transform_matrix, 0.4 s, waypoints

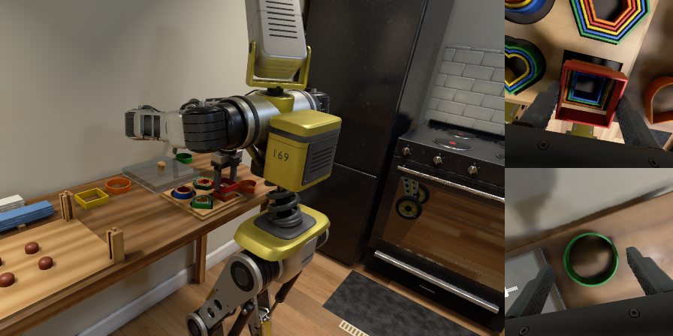R 635 -176 56, 27 -1 -96, -6 -100 0, 88. L 268 -75 66, 0 0 -100, 6 -100 0, 66. Base. Camera -483 687 588, 59 -71 -39, -74 -67 10
right matrix: 0.960 -0.057 0.273 0.635 -0.056 -0.998 -0.013 -0.176 0.274 -0.002 -0.962 0.056; gripper: 0.088
left matrix: 0.998 0.059 0.004 0.268 0.059 -0.998 -0.001 -0.075 0.004 0.001 -1.000 0.066; gripper: 0.066
base: 0.000 0.000 0.000

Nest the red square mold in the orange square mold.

right matrix: 0.960 -0.059 0.274 0.635 -0.057 -0.998 -0.014 -0.176 0.274 -0.003 -0.962 0.036
left matrix: 0.998 0.058 0.004 0.266 0.058 -0.998 -0.001 -0.073 0.004 0.001 -1.000 0.050; gripper: 0.062
